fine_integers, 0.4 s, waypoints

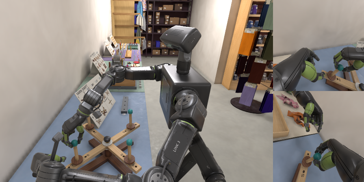R 536 176 224, 3 1 -100, 85 52 2, 19, tips 17 29 124, 24 62 126, 6 62 125, -10 43 56, -22 42 51. L 574 286 247, -15 -76 -63, -98 20 -1, 28, tips 15 -17 124, 15 -77 126, 6 -44 74, -10 -41 66, -21 -39 59. Base. Camera 288 811 772, -4 -91 -42, -100 4 1
53625,17640,22355,15296,27213,272,1873,1659,2872,12390,2430,6245,12560,637,6245,12473,-994,4310,5573,-2195,4210,5091,57367,28600,24728,14913,-18375,7165,2850,1504,-1655,12438,1522,-7658,12555,628,-4352,7422,-1035,-4064,6635,-2141,-3910,5943,0,0,0

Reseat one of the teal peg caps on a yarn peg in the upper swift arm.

53711,17667,22422,15296,27206,277,540,1565,2871,12390,2430,6145,12561,637,6143,12473,-1004,4334,5550,-2159,4214,5104,57397,28632,24676,14848,-18310,7203,2798,1500,-1666,12438,1518,-7671,12512,627,-4345,7424,-1045,-4070,6657,-2112,-3909,5940,41,58,5
